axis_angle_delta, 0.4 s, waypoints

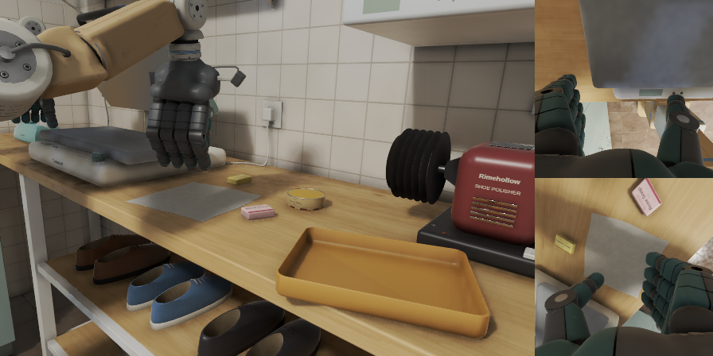R 551 -291 987, 17 10 -98, -87 -46 -20, 74, tips 0 -51 180, 43 49 184, 14 49 184, -14 49 184, -43 49 184. L 501 420 995, 0 0 -100, 0 -100 0, 156, tips 0 97 180, 43 -93 183, 14 -93 183, -14 -93 183, -43 -93 183. Camera 68 -901 1115, 74 63 -24, 65 -76 3

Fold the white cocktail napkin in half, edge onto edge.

right position: 0.9 0.8 -0.5; rotation: -0.03 -0.20 0.98 4.9; gripper: 7.5; thumb: 0.0 -0.1 0.0; index: 0.0 0.1 0.0; middle: 0.0 0.1 0.0; ring: 0.0 0.1 0.0; little: 0.0 0.1 0.0
left position: 0.0 0.0 0.0; rotation: 0.36 -0.90 0.25 0.1
